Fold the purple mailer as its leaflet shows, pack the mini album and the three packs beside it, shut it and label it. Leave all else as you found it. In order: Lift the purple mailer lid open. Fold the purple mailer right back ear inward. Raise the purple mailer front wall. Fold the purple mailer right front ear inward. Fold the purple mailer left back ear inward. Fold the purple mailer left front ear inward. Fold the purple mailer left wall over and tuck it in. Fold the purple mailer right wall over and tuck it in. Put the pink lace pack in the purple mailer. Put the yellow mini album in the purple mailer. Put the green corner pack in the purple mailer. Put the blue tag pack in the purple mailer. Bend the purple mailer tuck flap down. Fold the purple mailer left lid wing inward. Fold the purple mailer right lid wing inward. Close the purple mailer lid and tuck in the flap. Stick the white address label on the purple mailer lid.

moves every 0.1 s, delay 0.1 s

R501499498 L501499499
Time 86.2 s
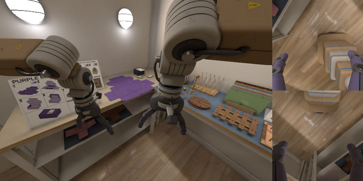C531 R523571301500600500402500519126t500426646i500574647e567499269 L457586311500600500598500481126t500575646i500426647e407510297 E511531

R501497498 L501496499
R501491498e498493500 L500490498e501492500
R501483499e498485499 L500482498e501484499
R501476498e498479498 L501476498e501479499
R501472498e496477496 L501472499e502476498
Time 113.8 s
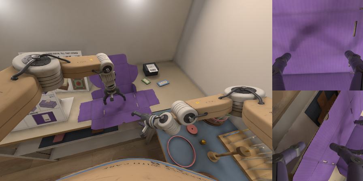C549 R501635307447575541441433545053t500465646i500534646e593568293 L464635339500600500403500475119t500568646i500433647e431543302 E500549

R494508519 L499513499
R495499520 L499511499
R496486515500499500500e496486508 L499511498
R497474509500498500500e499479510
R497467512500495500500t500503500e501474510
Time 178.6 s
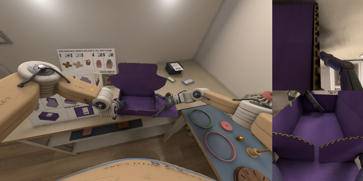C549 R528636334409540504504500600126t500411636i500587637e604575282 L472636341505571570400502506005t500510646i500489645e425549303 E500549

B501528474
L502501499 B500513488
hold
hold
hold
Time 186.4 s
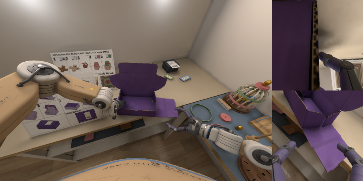C549 R554623311438552559552471581086t500446647i500549647e639562242 L472636341505572569400501506003t500508645i500489645e425549302 E500549

R487471536482484500500t500507500i500482499
R481475533484484498500t500502499i500499500e477504559
R473481528487485496500t500504499i500504500
R467489521491486495500
R464495517494488494500
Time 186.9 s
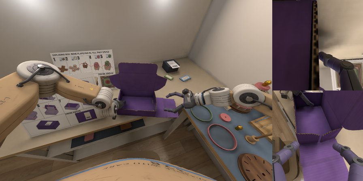C549 R544613326428564524527494596077t500452646i500545647e627563269 L472636341505572569400501506003t500508645i500489645e425549301 E500549

R464498514496489493500
R464500514496489492500
R467506511497491492500
R472513508498493493500
R480521504499497494500
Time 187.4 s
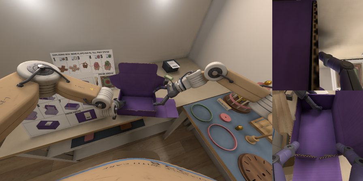C549 R527615333433574506508500600079t500452646i500547647e607561289 L472636341505572569400501506003t500508645i500488645e425549301 E500549

R486525502500499495500
R489526500500500496500
R490524499500500497500t500494500i500506500
R494514498t500486500i500514500
R497504498501501499500
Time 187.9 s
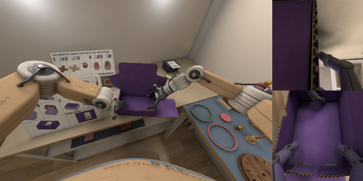C549 R521628334438578503506501600091t500446646i500553647e599565291 L472636341505572569400501506003t500508645i500488645e425549301 E500549

R500499499t500492500
hold
hold
hold
hold
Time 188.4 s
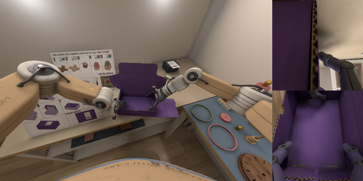C549 R521628334438579504507500600106t500438646i500561647e599566291 L472636341505572569400501506003t500508645i500488645e425549301 E500549

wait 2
Rt500493500i500508500 Lt500489495i500517493
Lt500499500i500501500
Lt500502500i500499500
hold
Ri500502499 L500499499
Rt500499500
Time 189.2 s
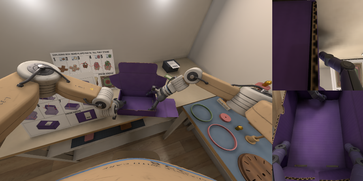C549 R521628334438579504507500600120t500432646i500568647e599566291 L472636341505572569400501506008t500511645i500486645e425549301 E500549

Ri500502499
Lt500499499
Ri500503500
Ri500503499 Lt500498499
hold
Ri500502499
Rt500499499 Li500501499
Rt500495499i500506499 Lt500498500
Rt500494499i500507499
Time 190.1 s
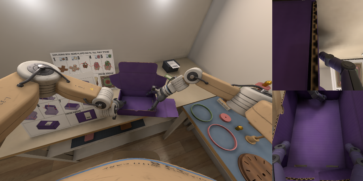C549 R521628334438579504507500600121t500431646i500569647e599566291 L472636341505572569400501506008t500510645i500486645e425549301 E500549

Rt500494499
Rt500495499i500506499
Ri500506498
Rt500495498 Lt500498499
Ri500507497 Li500502500
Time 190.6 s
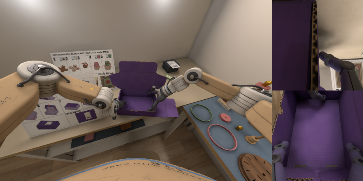C549 R521628334438579504507500600126t500428646i500571648e600566291 L472636341505572569400501506007t500510645i500486645e425549301 E500549

Rt500495498
hold
Ri500507497 Lt500494498i500509497
Rt500495498 Lt500485493i500522490
Ri500508496 Lt500479488i500531482
hold
Rt500510500i500492499 Lt500478488
Rt500512500i500490500 Li500530483
Rt500512500i500488500
Rt500503500i500499500 Lt500479488
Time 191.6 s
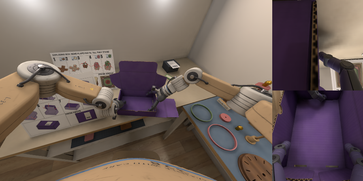C549 R521628334438579504507500600109t500438646i500563647e600566291 L472636341505572569400501506003t500508644i500488645e425549301 E500549

Rt500506502i500485502
Rt500498500i500496500
Rt500500499
Rt500500499
Rt500508500i500488500
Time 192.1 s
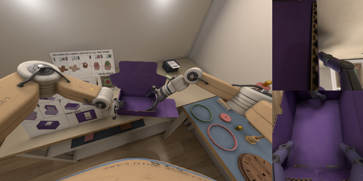C549 R521628334438579504507500600098t500440646i500555647e600566291 L472636341505572569400501506003t500508644i500488645e425549301 E500549

Rt500502500i500501500
hold
Ri500507499
R502492499
R506481499500500502500
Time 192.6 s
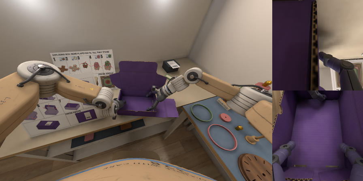C549 R521628334439579504507500600096t500443646i500556647e600565291 L472636341505572569400501506003t500508644i500488645e425549301 E500549

R510471499500500504500e513487499
R513466499500500505500e517485497
R520470494501502506500
R530479488503507507500
R541488482504511509500
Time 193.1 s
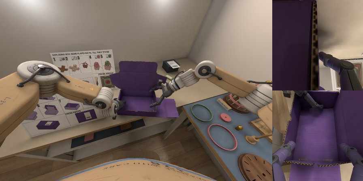C549 R528614333433574507509499600097t500443646i500557646e614561284 L472636341505572569400502506003t500508644i500488645e426549301 E500549

R545495479505513509500
R544503475507515508500t500489500i500511500
R539511470511517507500t500477497i500523497
R529519465515517505500t500470490i500531489
R519525462518516502500t500478490
